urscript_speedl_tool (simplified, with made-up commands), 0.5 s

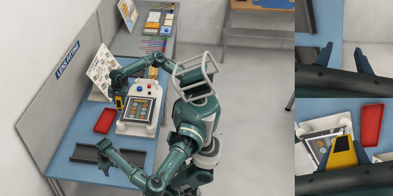R -196 1106 1156, 0 100 1, -99 0 14, 42. L -222 1189 735, -1 100 1, -35 1 -94, 50. Base. Camera 1364, -1 68 73, 100 2 0

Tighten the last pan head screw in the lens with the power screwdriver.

right: speedl(in_tool([-0.001, -0.022, -0.046, -0.01, 0.00, -0.04]), a=5)
right: rq_move(181)
left: speedl(in_tool([0.000, 0.000, 0.000, 0.00, 0.00, 0.00]), a=5)
left: rq_move(140)
set_base([0.000, 0.000, 0.000])
